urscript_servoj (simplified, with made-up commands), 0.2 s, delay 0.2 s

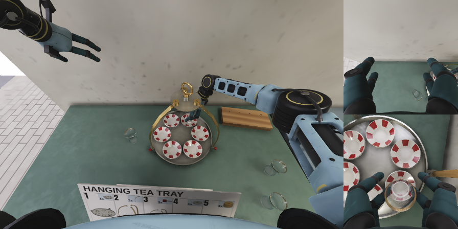R joints 82 23 -106 58 118 -61 14, 564 -87 81, -7 40 -91, 98 19 0, 68, tips 19 -42 131, 19 42 131, -19 26 133, -19 -27 133. L joints 125 68 -105 103 -96 71 -53, 580 329 409, 64 -1 -77, -1 -100 1, 108, tips 18 62 131, 19 -62 131, -19 -59 131, -19 59 131. Torso joints 685. Base. Head 0 52. Camera 129 1 638, 61 0 -79, 0 -100 0
right: servoj([1.4263, 0.4034, -1.8506, 1.0151, 2.0652, -1.0682, 0.2473])
right: rq_move(101)
right: set_thumb([0.019, -0.042, 0.131])
right: set_index([0.019, 0.042, 0.131])
right: set_middle([-0.019, 0.026, 0.133])
right: set_ring([-0.019, -0.027, 0.133])
left: servoj([2.1780, 1.1817, -1.8385, 1.8006, -1.6820, 1.2306, -0.9287])
left: rq_move(9)
left: set_thumb([0.018, 0.062, 0.131])
left: set_index([0.019, -0.062, 0.131])
left: set_middle([-0.019, -0.059, 0.131])
left: set_ring([-0.019, 0.059, 0.131])
set_torso([0.685])
set_base([0.000, 0.000, 0.0000])
set_head([-0.0008, 0.9090])

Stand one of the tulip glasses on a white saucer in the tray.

right: servoj([1.4186, 0.3930, -1.8549, 1.0039, 2.0580, -1.0652, 0.2495])
right: rq_move(100)
right: set_middle([-0.019, 0.015, 0.130])
right: set_ring([-0.019, -0.016, 0.130])
left: set_middle([-0.019, -0.059, 0.132])
